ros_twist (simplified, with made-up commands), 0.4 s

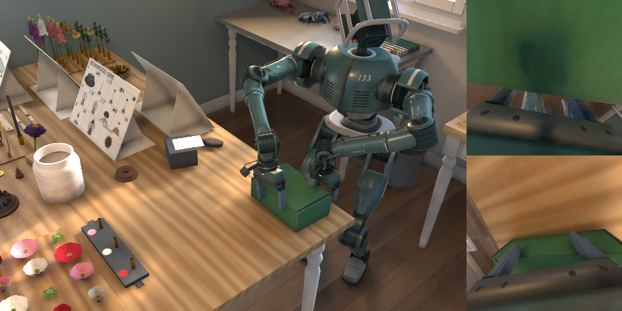R 587 -18 69, 7 20 -98, -27 -94 -21, 99. L 382 75 23, -24 -5 -97, -25 -96 11, 88. Base. Camera 1647 609 1109, -66 -49 -57, -60 80 0

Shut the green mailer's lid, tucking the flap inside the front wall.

right_twist: {linear: {x: 0.000, y: 0.000, z: 0.000}, angular: {x: 0.00, y: 0.00, z: 0.00}}
right_gripper: {position: 0.099}
left_twist: {linear: {x: -0.027, y: -0.013, z: 0.093}, angular: {x: -0.28, y: -0.38, z: 0.12}}
left_gripper: {position: 0.088}
cmd_vel: {linear: {x: 0.000, y: 0.000}, angular: {z: 0.000}}
